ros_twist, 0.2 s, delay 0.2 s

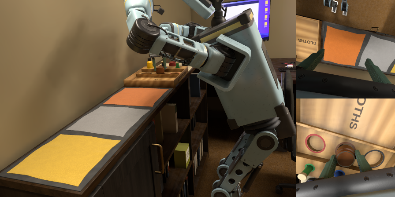R 462 -171 53, -1 -1 -100, 87 50 -1, 49. L 384 197 259, 0 0 -100, 0 100 0, 110. Base. Camera -106 1345 429, 38 -86 -33, -92 -37 -10

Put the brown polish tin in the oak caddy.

right_twist: {linear: {x: -0.004, y: -0.001, z: -0.026}, angular: {x: 0.00, y: 0.00, z: 0.00}}
right_gripper: {position: 0.045}
left_twist: {linear: {x: 0.000, y: 0.000, z: 0.000}, angular: {x: 0.00, y: 0.00, z: 0.00}}
left_gripper: {position: 0.110}
cmd_vel: {linear: {x: 0.000, y: 0.000}, angular: {z: 0.00}}
